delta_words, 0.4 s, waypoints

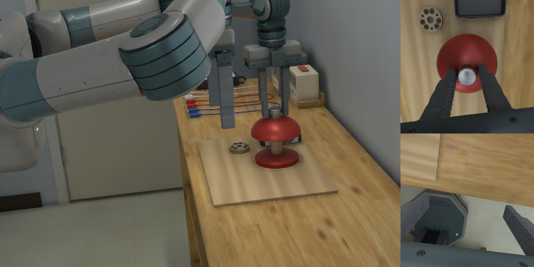R 8 402 1211, 0 100 0, 14 0 -99, 128. L 140 526 1545, 0 100 0, 98 0 20, 39. Camera 1423, -3 35 94, 100 8 0

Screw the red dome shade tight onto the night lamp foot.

R right 0 tipaway 0 L left 1 down 1 ccw 2
